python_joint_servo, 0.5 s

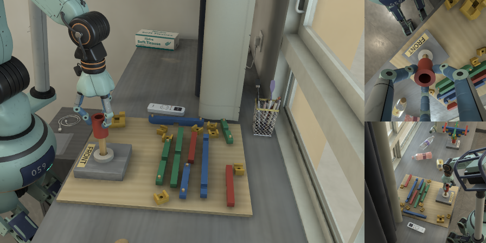R joints -5 -11 128 -1 53 -32, 291 22 973, -1 -1 -100, 80 60 -1, 36, tips 0 -26 147, 22 12 146, -23 13 146. Torso joints 186. Base. Camera 801 -591 1466, -33 77 -54, 91 41 3
arm.servo_j([-0.081, -0.191, 2.233, -0.026, 0.927, -0.554])
arm.gripper.move(0.036)
arm.move_thumb(0.000, -0.026, 0.147)
arm.move_index(0.022, 0.012, 0.146)
arm.move_middle(-0.023, 0.013, 0.146)
torso.move(0.186)
base.move(0.000, 0.000, 0.000)

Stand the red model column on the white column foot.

arm.servo_j([-0.078, -0.092, 2.314, -0.029, 0.746, -0.550])
arm.gripper.move(0.020)
arm.move_thumb(0.000, -0.016, 0.143)
arm.move_index(0.013, 0.006, 0.142)
arm.move_middle(-0.013, 0.005, 0.142)
